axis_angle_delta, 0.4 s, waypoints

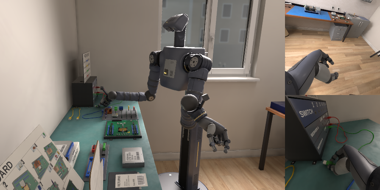R 423 -588 14, 58 -42 -70, -59 -81 0, 1, tips 15 35 125, 16 58 126, 6 44 66, -10 41 58, -21 41 53. L 339 647 170, 37 62 -70, 92 -34 19, 17, tips 15 -24 124, 15 -69 125, 6 -43 74, -9 -40 65, -22 -39 59. Base. Camera 979 1168 577, -48 -84 -25, -87 49 1

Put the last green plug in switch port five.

right position: 0.0 0.0 0.3; rotation: 0.29 -0.34 0.89 0.1; gripper: 0.0; thumb: 0.1 1.9 -0.7; index: 0.2 -1.7 -0.6; middle: 0.0 0.1 -0.3; ring: -0.1 0.2 -0.2; little: 0.0 0.1 -0.2
left position: 0.0 0.0 0.0; gripper: 1.7; thumb: 0.0 0.0 0.0; index: 0.0 0.0 0.0; middle: 0.0 0.0 0.0; ring: 0.0 0.0 -0.1; little: 0.0 0.0 0.0
base: 0.0 0.0 0.0
